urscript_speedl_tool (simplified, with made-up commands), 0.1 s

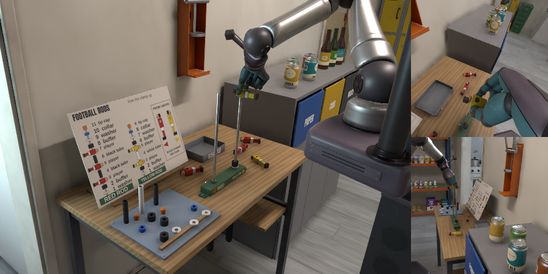R 136 337 1148, -33 92 23, 58 0 82, 7, tips 16 31 124, 16 60 125, 7 45 63, -10 43 56, -22 42 51. Base. Camera 652, 2 41 91, 100 -4 0

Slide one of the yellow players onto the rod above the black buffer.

speedl(in_tool([-0.037, -0.001, 0.082, 0.00, 0.00, 0.00]), a=5)
rq_move(255)
set_thumb([0.000, 0.000, 0.000])
set_index([0.000, 0.000, 0.000])
set_middle([0.000, 0.000, 0.000])
set_ring([0.000, 0.000, 0.000])
set_little([0.000, 0.000, 0.000])
set_base([0.000, 0.000, 0.00])
